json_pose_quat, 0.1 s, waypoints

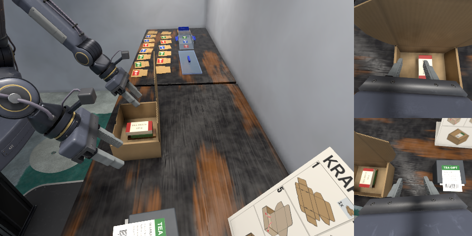R 546 -228 962, 59 9 -80, 15 -99 0, 56. L 569 80 919, 58 -5 -81, -7 -100 1, 56. Base. Camera 664 -554 1307, 7 79 -61, 99 -11 -2
{"right": {"position": [0.546, -0.228, 0.962], "rotation": [0.026, -0.946, -0.073, -0.315], "gripper": 0.056}, "left": {"position": [0.569, 0.080, 0.919], "rotation": [0.015, 0.951, -0.032, 0.306], "gripper": 0.056}, "base": [0.000, 0.000, 0.000]}

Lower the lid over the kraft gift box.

{"right": {"position": [0.552, -0.226, 0.962], "rotation": [0.032, -0.937, -0.075, -0.340]}, "left": {"position": [0.573, 0.096, 0.924], "rotation": [0.020, 0.942, -0.037, 0.332], "gripper": 0.053}, "base": [0.000, 0.001, 0.000]}
